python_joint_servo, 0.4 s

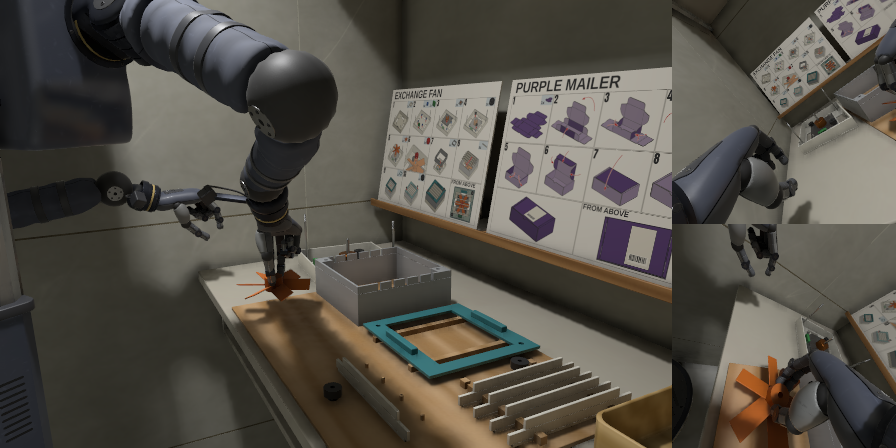R joints -32 68 -20 133 13 -37 36, 289 -250 884, 1 -1 -100, 87 49 0, 25, tips 14 26 124, 24 66 125, 6 65 125, -10 42 56, -22 42 51. L joints -25 9 -33 124 -17 -29 10, 370 -5 929, 47 -24 -85, -76 39 -53, 12, tips 15 -28 124, 15 -65 125, 6 -44 74, -10 -40 66, -21 -40 59. Torso joints 820. Base. Camera -427 -875 1189, 81 54 -22, 55 -83 -3
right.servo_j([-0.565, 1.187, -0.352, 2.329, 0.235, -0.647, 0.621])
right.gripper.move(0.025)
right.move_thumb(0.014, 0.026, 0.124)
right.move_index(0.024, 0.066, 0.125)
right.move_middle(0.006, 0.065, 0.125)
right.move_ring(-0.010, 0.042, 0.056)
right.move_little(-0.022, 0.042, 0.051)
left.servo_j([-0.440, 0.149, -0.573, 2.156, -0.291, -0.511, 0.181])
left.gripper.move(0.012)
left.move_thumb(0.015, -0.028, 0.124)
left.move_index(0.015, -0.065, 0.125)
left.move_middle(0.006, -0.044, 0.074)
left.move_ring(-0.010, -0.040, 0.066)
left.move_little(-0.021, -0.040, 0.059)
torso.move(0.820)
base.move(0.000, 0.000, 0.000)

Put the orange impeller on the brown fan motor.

right.servo_j([-0.639, 1.333, -0.217, 2.436, 0.295, -0.677, 0.722])
right.gripper.move(0.010)
right.move_thumb(0.016, 0.043, 0.120)
right.move_index(0.022, 0.058, 0.123)
right.move_middle(0.006, 0.058, 0.123)
right.move_ring(-0.011, 0.043, 0.056)
right.move_little(-0.021, 0.041, 0.051)
left.servo_j([-0.440, 0.149, -0.573, 2.156, -0.290, -0.512, 0.181])
left.gripper.move(0.011)
left.move_thumb(0.015, -0.029, 0.124)
left.move_ring(-0.010, -0.040, 0.065)
